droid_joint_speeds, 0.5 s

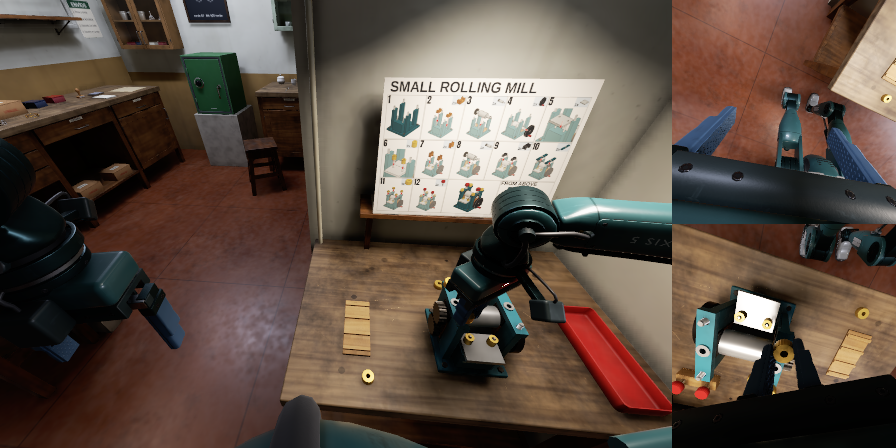R joints 106 70 -112 131 -90 82 -138, 335 -268 165, 0 0 -100, -31 95 0, 22. L joints 141 61 -125 138 -65 81 -112, 290 221 270, -1 0 -100, 0 -100 0, 110. Torso joints 436. Base. Camera 115 -10 557, 78 -9 -61, -12 -99 0

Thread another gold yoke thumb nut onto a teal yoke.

[-0.06, 0.00, -0.03, 0.01, -0.08, -0.06, 0.02, 1.00, 0.00, 0.00, 0.00, 0.00, 0.00, 0.00, 0.00, 0.00, 0.000, 0.000, 0.000, 0.000]
